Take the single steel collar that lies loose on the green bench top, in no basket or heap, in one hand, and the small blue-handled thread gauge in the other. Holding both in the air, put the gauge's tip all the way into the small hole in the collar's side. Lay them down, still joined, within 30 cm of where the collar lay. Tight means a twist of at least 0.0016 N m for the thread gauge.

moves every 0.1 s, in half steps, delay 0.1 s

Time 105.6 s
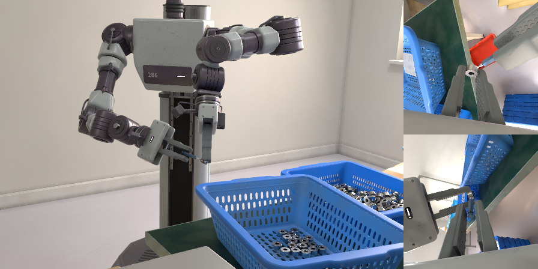C514 R496589540583514445457578455016e410589635 L504594533500588452497548588019e556514591

R499498502392482573500
R498498504393482571500
R497498503393482571500
R498498504394484572500
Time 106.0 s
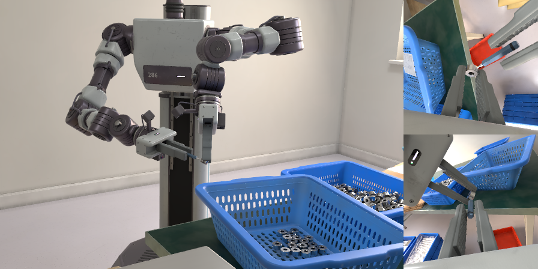C514 R496589540583514445445501417016e402584632 L504594533500588452497548588019e556514591

R499496502394484572500e468460477
R498498504394482572500
R497496501392482573500
R498500504394482572500
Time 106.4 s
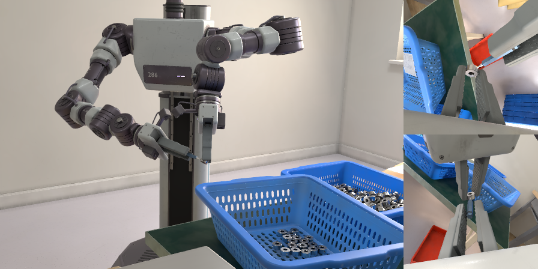C514 R496589540582514445474423442016e396577627 L504594533500588452497548588019e556514591

R498498504394482572500
R498498504394482572500
R501498503393482571500
R499498502394482572500
